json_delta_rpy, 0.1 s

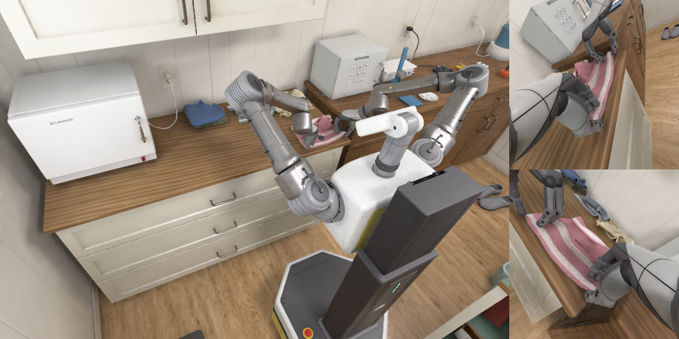R 525 -268 468, 6 3 -100, 90 43 7, 26, tips 15 27 134, 25 68 136, 7 69 135, -11 67 132. L 500 -67 468, 4 -6 -100, -62 78 -7, 26, tips 15 -29 134, 25 -72 135, 6 -70 135, -11 -71 131. Base. Camera -358 633 1375, 63 -31 -71, -42 -91 3

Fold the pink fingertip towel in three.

{"right": {"grip": 0.15, "thumb": {"thumb_x": 0.1, "thumb_y": 1.9, "thumb_z": 0.2}, "index": {"index_x": 0.0, "index_y": -1.5, "index_z": 0.1}, "middle": {"middle_x": 0.0, "middle_y": -1.4, "middle_z": 0.0}, "ring": {"ring_x": 0.0, "ring_y": -1.9, "ring_z": 0.0}}, "left": {"grip": 0.19, "middle": {"middle_x": 0.0, "middle_y": 1.2, "middle_z": 0.0}, "ring": {"ring_x": 0.0, "ring_y": 1.2, "ring_z": 0.0}}}
